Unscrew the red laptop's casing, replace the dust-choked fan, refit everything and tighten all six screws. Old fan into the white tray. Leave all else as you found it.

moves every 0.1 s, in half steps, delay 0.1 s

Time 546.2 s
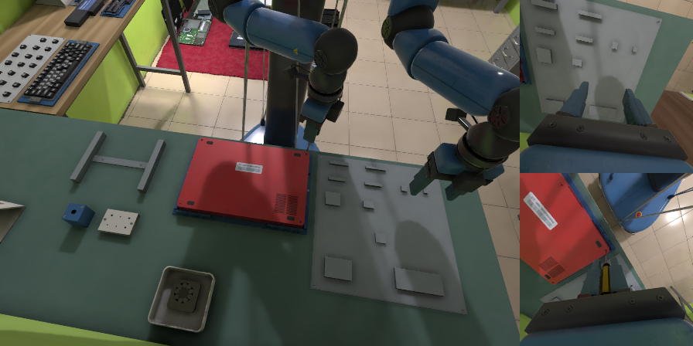C559 R537632355500600500542500591018e486583416 L595626313500600500599500485063e583583391

R500498500500392500500
R500496500500392500500
R500496500500390500500
R499498502498390499500
R499498502498392499500
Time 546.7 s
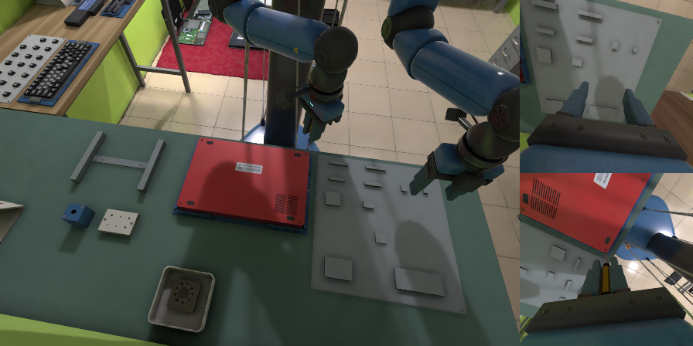C559 R537631355500600500434500576018e486584416 L595626313500600500599500485063e583583391

R499498502500392500500
R500498500500390500500
R500498500500390500500
R500496500500390500500
R500496500500398500500
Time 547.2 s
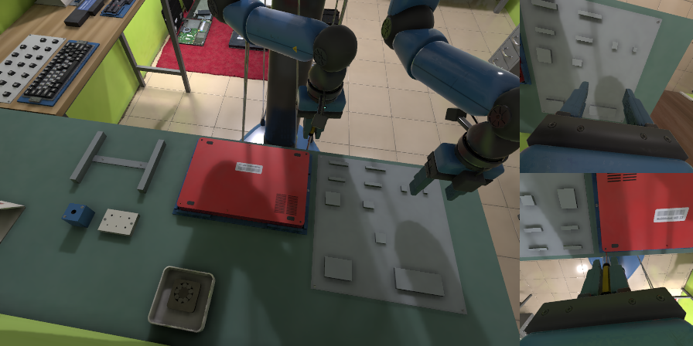C559 R537630355500600500402500481018e486584416 L595626313500600500599500485063e583583391

R499498502500438500500
R499500502500478500500
hold
hold
R501508498
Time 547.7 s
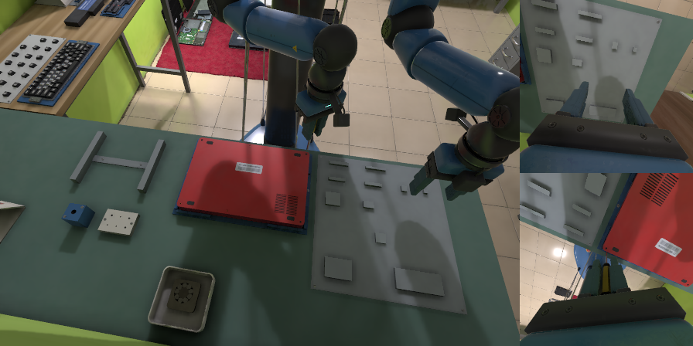C559 R537630355500600500411500455018e486584416 L595626313500600500599499485063e583583391

R504516495
R503516497
R500512500
R500510500
R500506500500508500500
